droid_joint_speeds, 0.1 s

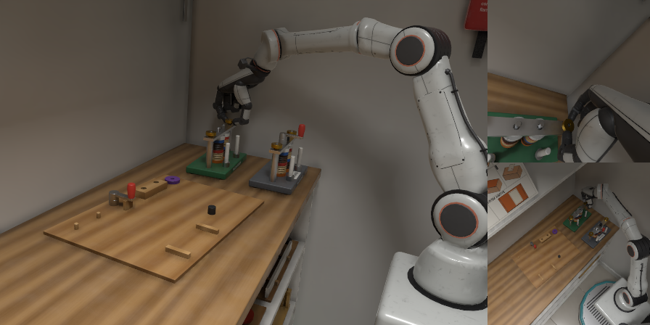R joints 20 23 76 -12 52 -16, 743 -227 974, 0 0 -100, 95 -32 -1, 11, tips 24 42 154, 25 88 156, 9 61 96, -14 57 86, -30 58 78. Torso joints 363. Base. Camera 168 930 1276, 39 -87 -31, -90 -43 9

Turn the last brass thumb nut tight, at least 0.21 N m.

[-0.24, 0.02, -0.04, -1.16, 0.32, 1.73, 1.00, 0.005, 0.010, 0.000, 0.001, -0.014, -0.013, 0.000, 0.000, -0.013, 0.001, 0.003, -0.012, -0.001, 0.004, -0.010, 0.000, 0.000, 0.000, 0.00]
